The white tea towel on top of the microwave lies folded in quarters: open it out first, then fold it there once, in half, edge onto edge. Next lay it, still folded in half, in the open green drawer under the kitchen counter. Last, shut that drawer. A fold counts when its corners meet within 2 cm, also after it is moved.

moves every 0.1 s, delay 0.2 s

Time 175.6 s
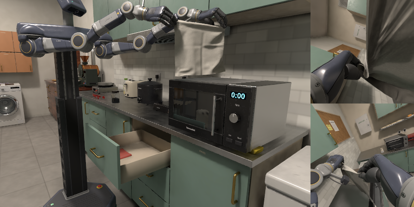C511 R523447512585543531542481411000t513543625i522550626m504551627r487547621l473549609e401472527 L585453514574565485470553579000t515460625i518449626m504451626r488453622l472451609e478469570

hold
hold
hold
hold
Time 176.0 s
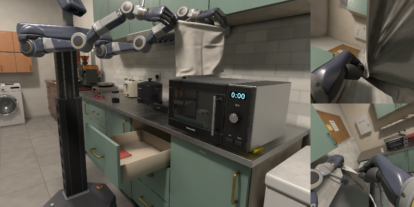C511 R523447512585543531542481411000t513543625i522550626m504551627r487547621l473549609e401472527 L585453514574565485470553579000t515460625i518449626m504451626r488453622l472451609e478469570

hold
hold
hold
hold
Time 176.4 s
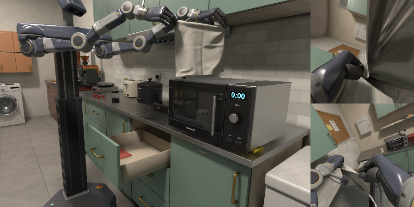C511 R523447512585543531542481411000t513543625i522550626m504551627r487547621l473549609e401472527 L585453514574565485470553579000t515460625i518449626m504451626r488453622l472451609e478469570

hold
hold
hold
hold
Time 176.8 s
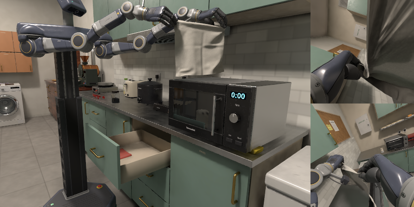C511 R523447512585543531542481411000t513543625i522550626m504551627r487547621l473549609e401472527 L585453514574565485470553579000t515460625i518449626m504451626r488453622l472451609e478469570

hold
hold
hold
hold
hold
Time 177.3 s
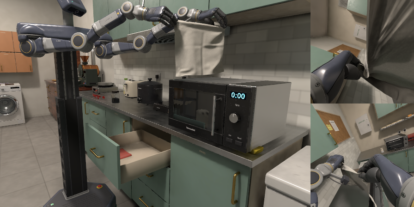C511 R523447512585543531542481411000t513543625i522550626m504551627r487547621l473549609e401472527 L585453514574565485470553579000t515460625i518449626m504451626r488453622l472451609e478469570

R495499491501501499500 L494500491499500498500
R493500481501503499500 L492500482498500496500
R492501477500504501500 L492501477497500496500
R492501477500503502500 L492500477497500496500
R491501478500503501500 L491501478497500495500
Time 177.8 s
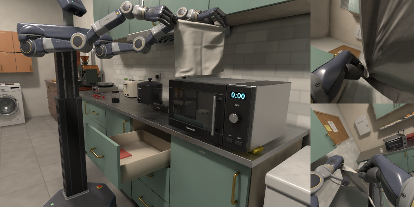C511 R523447508586542529540482410000t513543625i522550626m504551627r487547621l473549609e401473525 L584453510576563484471555579000t515460625i518449626m504451626r488453622l472451609e478471568

R491503479500504501500 L491502480496500494500
R492505480500504501500 L492504479496500495500
R492507482501503501500 L493506482497500496500
R494517494501501504500 L494513494502500502500
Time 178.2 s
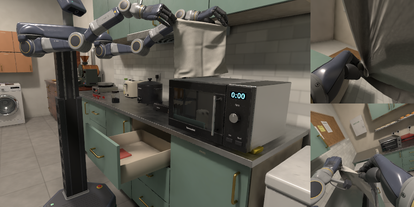C511 R521449498586544525535483408000t513542625i522550626m504551627r487547621l473549609e400472521 L582453500580557481475561576000t515460625i518449626m504451626r488453622l472451609e475475563

R496526507501499507500 L497520508507500509500
R497527519501497506500 L498522519508500511500
R497523526501496504500 L498520526508500512500
R496516533501496503500 L498513533509500512500
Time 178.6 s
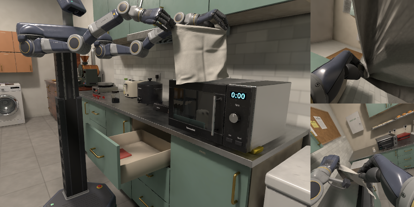C511 R519456494584549524535486407000t513543625i522550626m504551627r487547621l473549609e400476520 L580460496578560482473557577000t515460625i518449626m504451626r488453622l472451609e475477562

R495510538501495502500 L497506539508500511500
R495507541500494501500 L496505541506500508500
R496507541499493501500 L496506542503500504500
R498510541496491502500 L497510542500500503500
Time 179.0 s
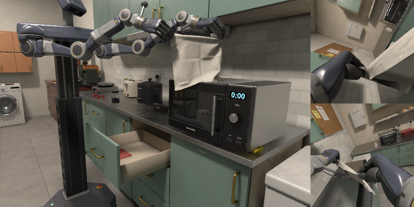C511 R519464508579553530541489410000t513543625i522551626m504551627r487547621l473549609e401484524 L580467510566575491464542583000t515460625i518449626m504451626r488453622l472451609e477475567

R498513540492490503500 L498514540498501503500
R498518538490490504500e498509506 L498519537497501503500
R499523536490490504500 L498524534497501503500
R499527533490490504500 L499527532496501503500
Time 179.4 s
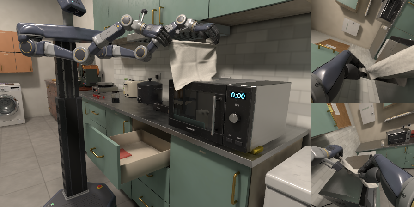C511 R518469527574557536553485416000t513543625i522551626m504551627r487547621l473549609e401490530 L580472529562578491463539584000t515460625i518449626m504451626r488453622l472451609e480485573

R498528533490490504500 L499528531496501503500
R498529533490490504500 L499528531496500503500
R499530533490490505500 L498529531496500502500
R499530533490489504500 L498530531496501501500
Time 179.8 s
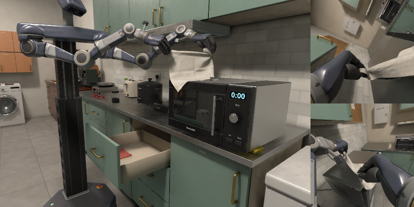C511 R518482542564568536566476428000t513543625i522550626m504551627r487547621l473549609e400495534 L580484543558580486462542582000t515460625i518449626m504451626r488453622l472451609e480496579

R498531532490489504500 L499530531496501501500
R498531532490490504500 L499529531495501501500
R499529532490490503500 L499528530494501500500
R499527530490489503500 L499526529494500499500
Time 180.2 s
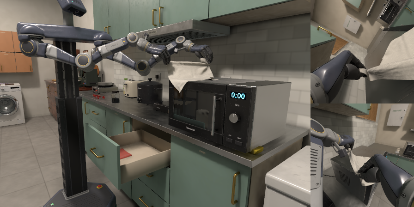C511 R518496557553577534578471444000t513543625i522551626m504551627r487547621l473549609e399498538 L579497557556581480462546580000t515460625i518449626m504451626r488453622l472451609e478507585

R498525528490489502500 L499525526494500499500e496511508
R498520524490490501500 L498521522494500499500
R497516520492491501500 L498516517494500498500
R497508511495495500500 L498508510496500498500
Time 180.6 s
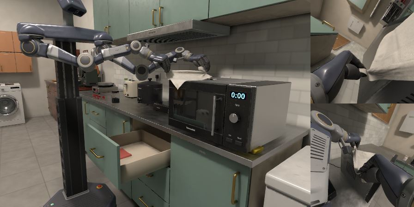C511 R518509570544585529587467462000t513543625i522551626m504551627r487547621l473549609e399498544 L580509569556578472462554576000t515460625i518449626m504451626r488453622l472451609e476514590

L498502503
R497498499500500500500 L498498500500500500500
L498498499
hold
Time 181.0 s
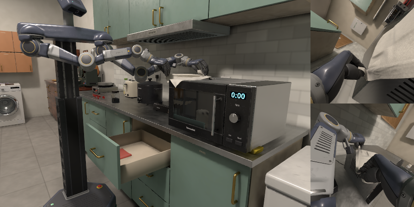C511 R518514576542587526590465472000t513543625i522551626m504551627r487547621l473549609e399497546 L579514574557575468464559572000t515460625i518449626m504451626r488453622l472451609e474517592

hold
hold
hold
R497499503 L498498508
R497499506 L498498516
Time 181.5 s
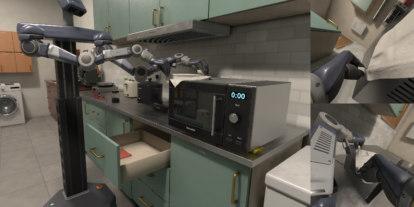C511 R518514575541587526590466472000t513543625i522551626m504551627r487547621l473549609e399497546 L579514574557576468463559572000t515460625i518449626m504451626r488453622l472451609e474517592

R497499508 L498497519
R497499507 L497497517
R497499504 L498498511
hold
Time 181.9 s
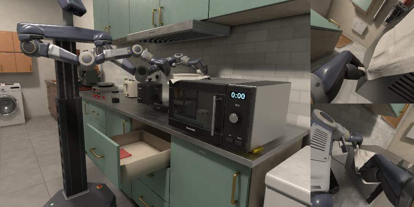C511 R518514578541587526590466472000t513543625i522550626m504551627r487547621l473549609e399496547 L579514580557575468463559572000t515460625i518449626m504451626r488453622l472451609e475516594

L498499499
hold
hold
hold
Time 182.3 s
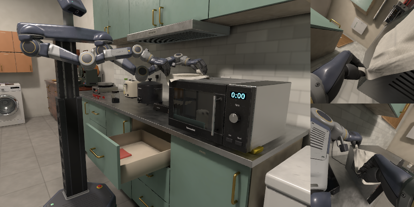C511 R519514578541587526590466472000t513543625i522550626m504551627r487547621l473549609e399495548 L579514582557576468464559572000t515460625i518449626m504451626r488453622l472451609e475516596

hold
hold
hold
hold
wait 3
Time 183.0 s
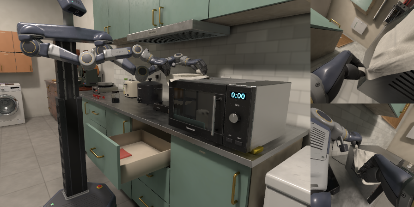C511 R518514578541587526590466472000t513543625i522550626m504551627r487547621l473549609e399495548 L579514582557576468463559572000t515460625i518449626m504451626r488453622l472451609e475516596

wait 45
R497492493503502499500 L499493493500499499500
R497483484506505497500 L500486484501498498500
R497476475509509495500 L500479474502498497500
R497471469511511494500 L500473468502498495500
R497467467512511493500 L499471465502498495500
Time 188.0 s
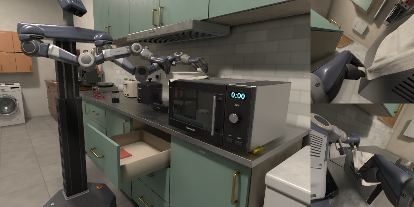C511 R519509574546584529587465465000t513543625i522550626m504551627r487547621l473549609e399497546 L580510577559575469463558572000t515460625i518449626m504451626r488453622l472451609e475516594

R497468468512511493500 L498471465502499495500
R496468470511511494500 L498471466502499495500
R496469471511511495500 L497472467502499496500
R495469471510511496500 L496471467502500496500
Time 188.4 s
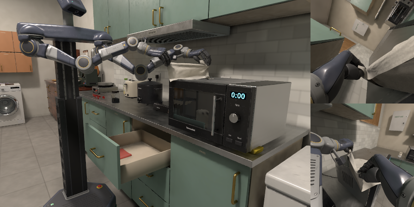C511 R519495559559573534575465444000t513543625i522550626m504551627r487547621l473549609e399501540 L580498562565571473466559574000t515460625i518449626m504451626r488453622l472451609e475513586

R495468471509511496500 L496471466501501495500
R494467470508510497500 L495471466501502495500
R494468471509510498500 L494469465501502495500
R494465471509511498500 L495466463501503495500
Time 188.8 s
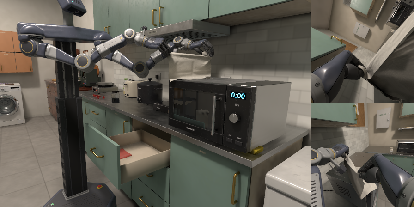C511 R518481546569564534563471428000t513543625i522550626m504551627r487547621l473549609e399499536 L580485547569568475470559575000t515460625i518449626m504451626r488453622l472451609e476509580

R494463470508511498500 L495464462501504495500
R494463470508511498500 L494464461501504495500
R493465472508511498500 L492466460501505495500
R490468473506511498500 L490469461500506495500
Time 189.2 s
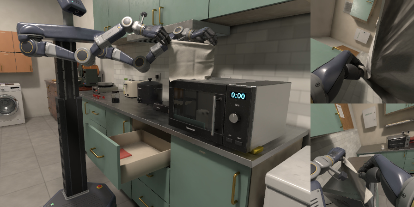C511 R517466532576558530549480415000t513543625i522551626m504551627r487547621l473549609e401490534 L579470530572563472478559578000t515460625i518449626m504451626r488453622l472451609e477500574

R488473475505511498500 L488474462500506495500
R486480480504511498500 L485481465500506497500
R483487483502510498500 L482488468500506498500
R481494486501509499500 L479495471499506499500
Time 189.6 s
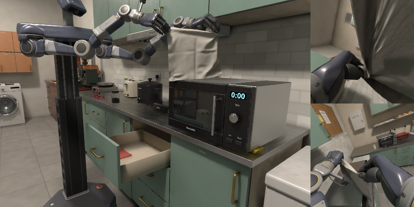C511 R514453520582553522533487407000t513543625i522551626m504551627r487547621l473549609e402481532 L575458512574559467488559580000t515460625i518449626m504451626r488453622l472451609e477488568

R479498488500509499500 L476499471499507499500
R477499488499509499500 L474500470500508499500
R477501488499509499500 L472501470500509500500
R476501490500510499500e497512493 L470502469500510500500
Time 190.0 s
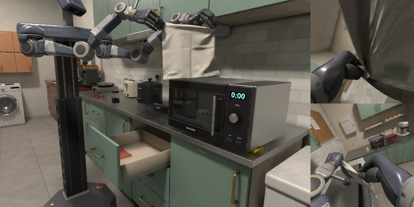C511 R507450513585551511519488403000t513542625i522550626m504550627r487547621l473549609e402483530 L566456498571558459497560580000t515460625i518449626m504451626r488453622l472451609e475487563

R475501491500510499500 L468503470500511500500e491500486
R476502492499509500500 L468503473500511500500
R477502494499508500500 L469502476500510500500
R479502497500507499500 L471503480500509500500
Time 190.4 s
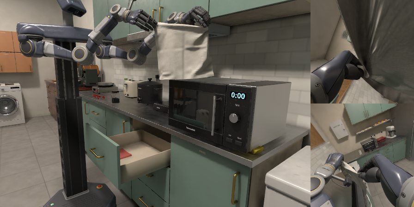C511 R497451508587550498505487401000t513542625i522550626m504550627r487547621l473549609e401489528 L553457484563558449510560580000t515460625i518449626m504451626r488453622l472451609e471488558

R481502498500506499500 L473503484499508500500
R484502499500505500500 L479502488499507500500
R488501500500503500500 L484502492500505500500
R493500501 L491501496
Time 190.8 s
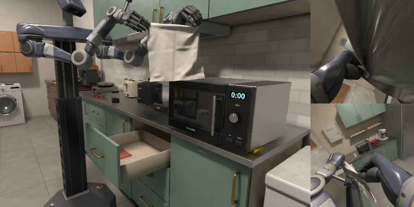C511 R489453506586549488494486401000t513542625i522550626m504550627r487547621l473549609e400494527 L541459475556558441520560577000t515460625i518449626m504451626r488453622l472451609e467490554

L496500499500501500500
hold
hold
hold
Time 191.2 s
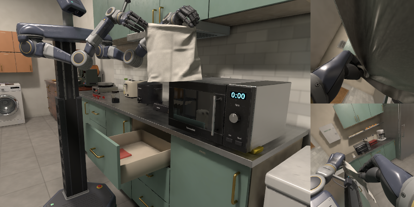C511 R487453506586549487493486401000t513542625i522550626m504550627r487547621l473549609e399495527 L538459473554558439523560577000t515460625i518449626m504451626r488453622l472451609e466491553

hold
R497499500
hold
hold
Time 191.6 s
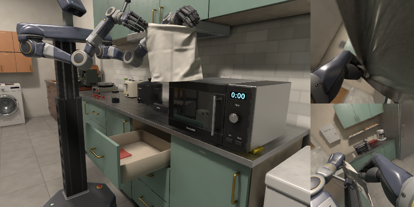C511 R487453506586549487493486401000t513542625i522550626m504550627r487547621l473549609e399495527 L538459473554558439523560577000t515460625i518449626m504451626r488453622l472451609e466491553

hold
R498518500 L499521500501500500500
R498536500500500501500 L499543500502500500500
R500539499 L500549499502499501500
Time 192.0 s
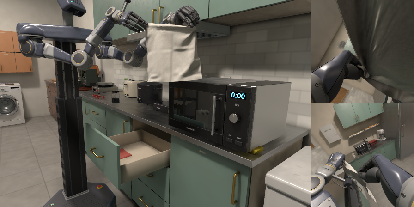C511 R487454506586549487493486401000t513542625i522550626m504550627r487547621l473549609e399495527 L538460473554558439523560577000t515460625i518449626m504451626r488453622l472451609e466491553

R501532498501500501500 L501541500502499501500
R500523498 L501531501502499500500
R501514499501499501500 L503521502502498500500
R506506501500497502500 L508512506502497501500
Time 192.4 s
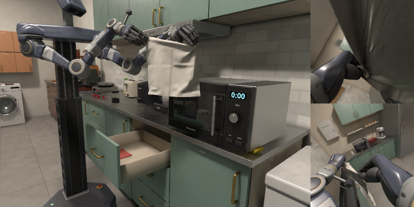C511 R488470505585551487493487401000t513542625i522550626m504550627r487547621l473549609e396506526 L539480473554561441521557579000t515460625i518449626m504451626r488453622l472451609e463503554

R512501502500495503500 L517506512502495502500
R521497506499492503500 L528502519501492502500
R528495509498489503500 L535501525501489502500
R530495510497488503500 L537500529501488502500
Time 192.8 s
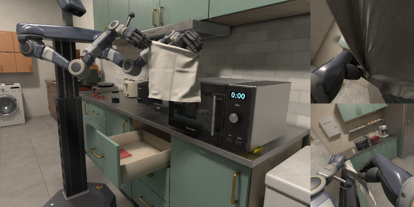C511 R493473505584554492499487401000t513542625i522551626m504550627r487547621l473549609e395507526 L546485477556563447515556582000t515460625i518449626m504451626r488453622l472451609e464505556

R529495510496488503500 L536498529500489501500
R526494509496488502500 L534496528499489501500
R524493508496488502500 L531495528499488501500
R524493508496488501500 L529494530500488500500
